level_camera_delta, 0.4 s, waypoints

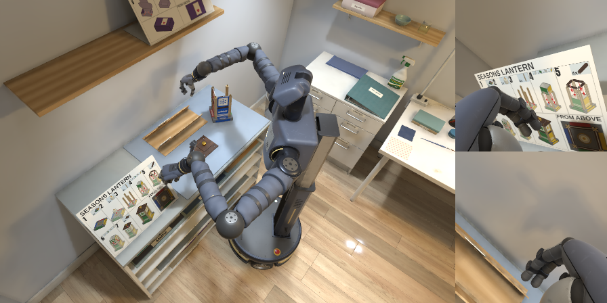R -176 1098 1244, 1 100 0, -87 1 50, 26, tips 15 26 124, 24 67 125, 6 68 125, -10 40 66, -21 39 59. L -208 1120 689, -9 100 2, 100 9 -3, 25, tips 15 -27 125, 24 -66 126, 6 -67 125, -10 -40 66, -22 -39 60. Base. Camera 1415, 3 79 61, 100 -4 0

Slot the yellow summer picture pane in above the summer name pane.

R501500501500500500499t500500500i500500500m500499500r500500499l500500500 L500499501500500500499i500500500m500500500r500500500l500500500 B500500598
